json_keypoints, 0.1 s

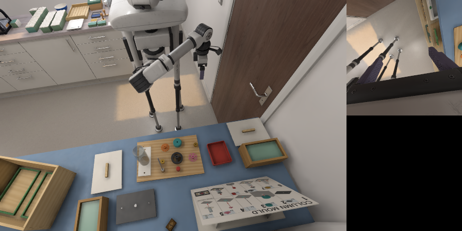R 407 258 301, -3 4 -100, 99 -14 -4, 110. Base. Camera 1113 50 932, -55 2 -83, 11 99 -5
{"arm": {"points": [410.9, 252.4, 420.4, 342.7, 266.5, 303.1, 471.4, 248.6, 298.2]}, "base": [0.0, 0.0, 0.000]}

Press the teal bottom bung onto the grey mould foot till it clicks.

{"arm": {"points": [411.2, 252.0, 420.4, 343.0, 266.2, 303.0, 471.6, 248.3, 298.1]}, "base": [18.3, -39.4, 0.004]}
